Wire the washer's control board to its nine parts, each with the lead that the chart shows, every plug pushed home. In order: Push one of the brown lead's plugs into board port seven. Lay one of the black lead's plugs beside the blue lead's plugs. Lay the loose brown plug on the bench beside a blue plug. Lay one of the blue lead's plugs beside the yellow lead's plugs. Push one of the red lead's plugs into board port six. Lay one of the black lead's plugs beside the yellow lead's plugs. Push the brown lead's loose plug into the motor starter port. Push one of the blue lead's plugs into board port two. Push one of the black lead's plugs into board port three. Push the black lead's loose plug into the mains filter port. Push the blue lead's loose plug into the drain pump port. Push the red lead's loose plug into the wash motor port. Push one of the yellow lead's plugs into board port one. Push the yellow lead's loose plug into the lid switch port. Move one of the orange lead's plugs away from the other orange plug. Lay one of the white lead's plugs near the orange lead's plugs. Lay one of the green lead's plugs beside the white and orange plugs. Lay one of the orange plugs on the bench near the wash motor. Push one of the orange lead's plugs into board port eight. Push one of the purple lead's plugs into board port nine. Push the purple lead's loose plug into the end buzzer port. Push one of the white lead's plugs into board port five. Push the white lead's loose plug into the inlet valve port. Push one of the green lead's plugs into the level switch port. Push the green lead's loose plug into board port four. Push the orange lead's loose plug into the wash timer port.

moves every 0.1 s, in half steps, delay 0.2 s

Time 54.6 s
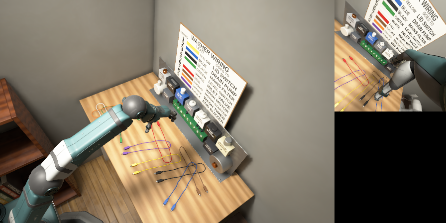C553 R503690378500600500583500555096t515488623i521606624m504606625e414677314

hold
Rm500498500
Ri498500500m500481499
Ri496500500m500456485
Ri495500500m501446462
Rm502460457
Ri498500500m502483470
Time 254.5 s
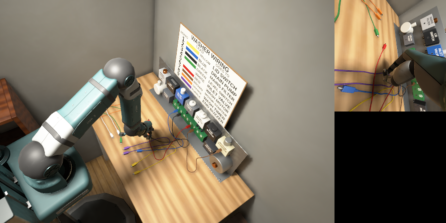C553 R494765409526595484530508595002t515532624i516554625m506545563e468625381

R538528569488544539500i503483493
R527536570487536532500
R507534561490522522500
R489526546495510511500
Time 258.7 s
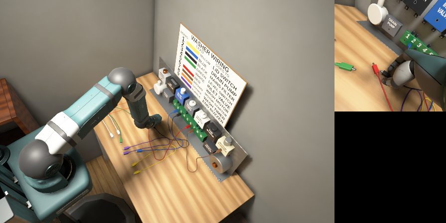C553 R496777432489599513578500562015t515526624i515568625m507544574e468640387

Rt500505500i500496500
Rt500504500i500496500
Rt500504500i500496500
Rt500504500i500496500
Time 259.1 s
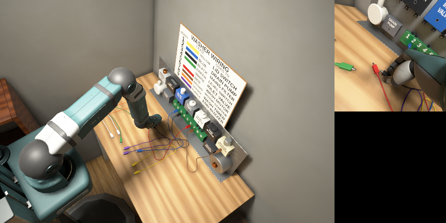C553 R496777433489599513578500562007t515532624i516563625m507544574e468640387

Rt500504500i500496500
Rt500504500i500496500
Rt500501500i500499500
Rt500506498i501494498m500500499
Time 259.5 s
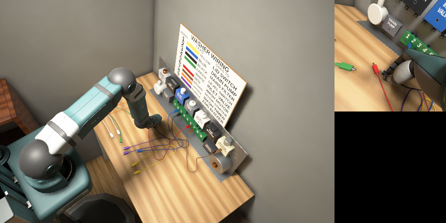C553 R496777432489599513578500562002t515535625i516560626m507544574e468640387

Rt501512495i502488495m500500497
Rt502515494i503485494
Rm500500497
Rt501515495m500500497
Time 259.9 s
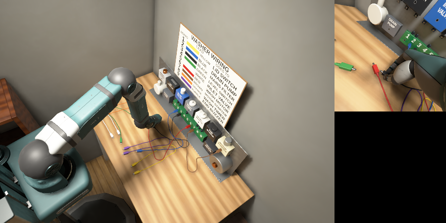C553 R496777432489599513578500562000t515536624i516558625m507544572e468640387

Rm500500497
Rt502515495m500500497
hold
Rm500500497
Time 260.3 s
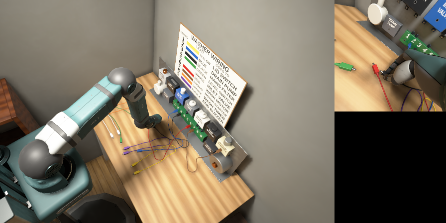C553 R496777432489599513578500562000t515537624i517558625m507544568e468640387

hold
R500500500502502501500t502513496i501488496m500500497
R500500500504506502500t502510497i501490497m500500497
R501502498506512505500t502509497i501492497m500501498
R504502497514520509500t502507498i501493498
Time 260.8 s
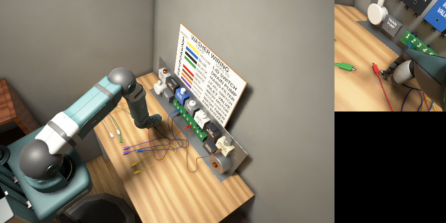C553 R496777433489598514578500562000t515537624i517558625m507544565e468640387

R504502497517526510500i500494498
R502502496519528511500t501506498
R502502496521528512500i501494498m500500501
R502504496524526511500t501505499i501495499
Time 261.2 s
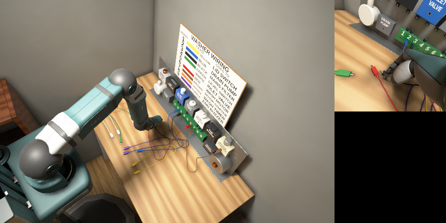C553 R497777433485596526587500549001t516536624i516559625m507545563e469642387

R503504495524526509500
R503504495525524507500m500499501
R503504495527524508500m500499502
R501504494528522506500
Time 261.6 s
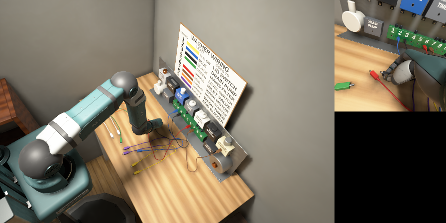C553 R497777433485589544595500532001t516536624i516559626m507545564e470646387

R500504496531520506500
R500506496531520506500
R500506496531518504500t500504498
R500508496525514503500
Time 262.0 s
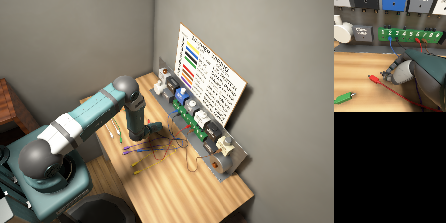C553 R497777432490577563599500516000t516536624i516559626m507544565e471652387

R500508496519510502500
R501508498511504501500
hold
R500506500
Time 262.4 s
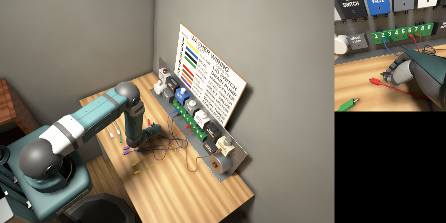C553 R497778432494566575600500508001t516536624i516559626m507544565e471658387

R500504500500500500500
R500504500
hold
Rt500507499i500494498m500500501
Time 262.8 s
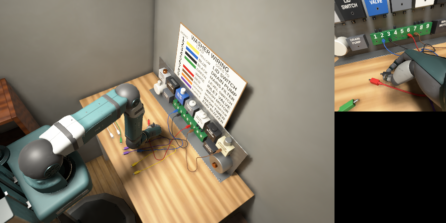C553 R497778432495564577600500507001t516536624i516559626m507544565e471659387

Rt501515496i502486495
Rt502523491i504478490
Rt502524490i504476489m500501498
R502500501t502525490i505476489
R502482501501502503500m500501498
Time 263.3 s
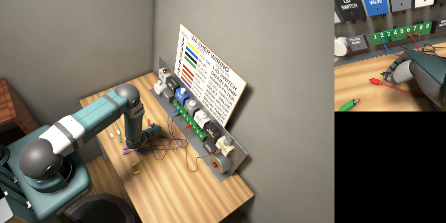C553 R497778432495564577600500507000t517537624i516558625m507544566e471659387

R500460504503504508500m500500498
R498434510510512520500
R496416518517520534500
R494406526523528546500
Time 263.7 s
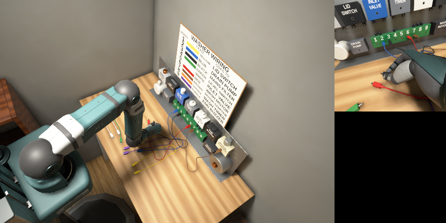C553 R497773433494562578600504505000t516537624i516558625m507545563e471655387

R492406532523530550500
R490414540522532552500
R489426546522532552500
R485440555520534551500
